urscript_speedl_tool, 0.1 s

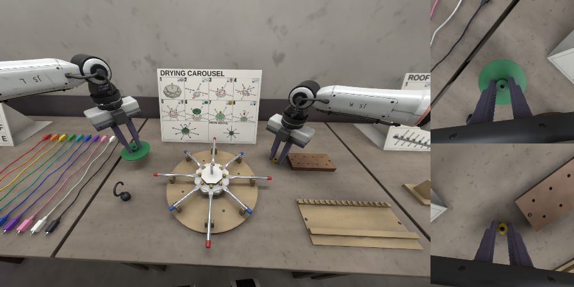R 236 424 366, 0 100 0, 68 0 -73, 21. L -296 365 373, 0 100 0, 67 0 74, 25. Base. Camera 1221, 0 68 73, 100 0 0

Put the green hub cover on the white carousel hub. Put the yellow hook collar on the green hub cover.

speedl(in_tool([0.000, 0.000, 0.000, 0.00, 0.00, 0.00]), a=5) # right
rq_move(254) # right
speedl(in_tool([-0.030, 0.005, -0.148, -0.01, 0.00, -0.46]), a=5) # left
rq_move(255) # left
set_base([0.000, 0.000, 0.00])
